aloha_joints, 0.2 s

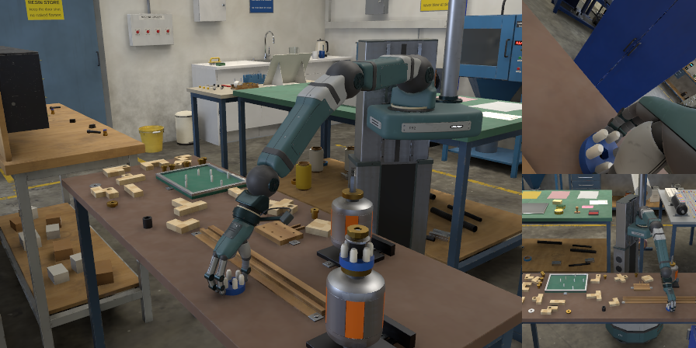R joints 51 82 49 12 -1, 546 -570 17, -1 -1 -100, 65 -76 1, 55, tips 15 10 125, 21 79 126, 4 79 126. Torso joints 732. Base. Camera 1526 -570 569, -95 7 -29, 8 100 -2
[0.884, 1.424, 0.858, 0.209, -0.019, 0.57, 0.015, 0.010, 0.125, 0.021, 0.079, 0.126, 0.004, 0.079, 0.126, 0.732, 0.000, 0.000, 0.000]

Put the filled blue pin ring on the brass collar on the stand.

[0.881, 1.426, 0.853, 0.211, -0.052, 0.53, 0.015, 0.012, 0.125, 0.021, 0.078, 0.125, 0.004, 0.079, 0.126, 0.732, 0.000, 0.000, 0.000]
